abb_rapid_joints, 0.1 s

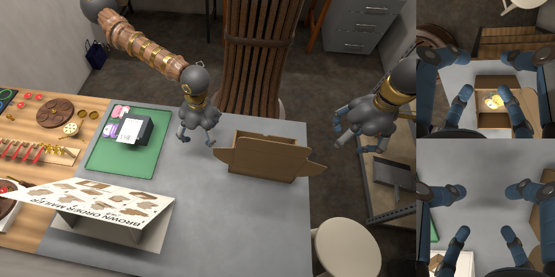R joints 47 74 -102 109 72 -86 20, 612 -184 118, -3 -3 -100, 72 69 -4, 88, tips 0 -54 179, 54 0 179, 0 54 179, -54 0 179. L joints 59 97 -109 113 89 -69 -84, 610 321 198, 0 0 -100, 73 68 0, 71, tips 0 45 179, 45 0 179, 0 -45 179, -45 -1 179. Torso joints 412. Base. Camera 1058 -45 862, -49 -12 -86, -18 98 -4
T_ROB_R: MoveAbsJ [47.3,74.2,-102.1,108.6,71.8,-86.0,20.2], vmax, fine, tool0;
T_ROB_R: g_MoveTo 88.0;
T_ROB_R: Set_thumb [0.0,-53.7,179.2];
T_ROB_R: Set_index [53.6,0.2,178.6];
T_ROB_R: Set_middle [-0.2,54.0,179.1];
T_ROB_R: Set_ring [-54.0,-0.2,178.7];
T_ROB_L: MoveAbsJ [59.4,96.9,-109.5,113.5,88.7,-69.3,-84.0], vmax, fine, tool0;
T_ROB_L: g_MoveTo 70.5;
T_ROB_L: Set_thumb [0.0,45.3,179.3];
T_ROB_L: Set_index [44.9,-0.2,178.8];
T_ROB_L: Set_middle [0.3,-44.8,178.8];
T_ROB_L: Set_ring [-45.3,-0.5,179.1];
Set_torso [411.9];
Set_base [0.0,0.0,0.0];

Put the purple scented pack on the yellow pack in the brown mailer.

T_ROB_R: MoveAbsJ [52.5,75.0,-103.2,109.3,72.0,-86.2,15.6], vmax, fine, tool0;
T_ROB_R: g_MoveTo 88.2;
T_ROB_R: Set_index [54.2,0.2,178.6];
T_ROB_R: Set_middle [-0.2,53.8,179.2];
T_ROB_R: Set_ring [-54.1,-0.2,178.7];
T_ROB_L: MoveAbsJ [59.4,96.9,-109.5,113.5,88.6,-69.3,-83.9], vmax, fine, tool0;
T_ROB_L: g_MoveTo 70.7;
T_ROB_L: Set_thumb [0.0,45.2,179.2];
T_ROB_L: Set_index [45.4,-0.3,178.9];
T_ROB_L: Set_middle [0.0,-45.5,179.5];
T_ROB_L: Set_ring [-44.5,-0.6,178.5];
